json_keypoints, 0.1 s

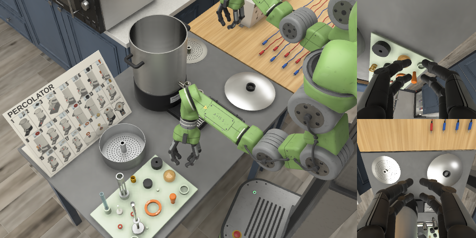R 494 -370 270, 0 0 -100, -97 26 0, 12, tips 19 -14 146, 18 14 147, -18 14 147, -18 -14 146. L 412 208 101, -9 38 -92, -97 -23 0, 20, tips 19 18 147, 18 -18 147, -18 -18 146, -18 18 146. Base. Camera 137 813 1256, 26 -53 -81, -89 -45 1
{"right": {"points": [493.3, -369.3, 389.8, 508.9, -373.7, 269.9, 478.2, -365.6, 269.8], "thumb": [18.6, -13.7, 146.2], "index": [18.4, 14.1, 146.7], "middle": [-18.4, 13.7, 146.6], "ring": [-18.4, -14.1, 146.3]}, "left": {"points": [423.4, 162.2, 211.2, 392.8, 203.2, 100.7, 432.2, 212.5, 100.7], "thumb": [18.7, 18.0, 146.5], "index": [18.4, -18.5, 146.5], "middle": [-18.4, -17.5, 146.2], "ring": [-18.4, 17.5, 146.2]}, "base": [0.0, 0.0, 0.000]}

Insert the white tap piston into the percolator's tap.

{"right": {"points": [493.4, -369.1, 389.8, 508.9, -373.6, 269.8, 478.2, -365.5, 269.8], "middle": [-18.4, 13.5, 146.6]}, "left": {"points": [433.6, 207.6, 216.1, 399.6, 237.0, 103.0, 437.2, 252.7, 103.1], "thumb": [18.7, 18.6, 146.6], "index": [18.4, -19.0, 146.2], "middle": [-18.4, -17.5, 145.9], "ring": [-18.4, 17.6, 145.9]}, "base": [0.1, 0.0, 0.000]}
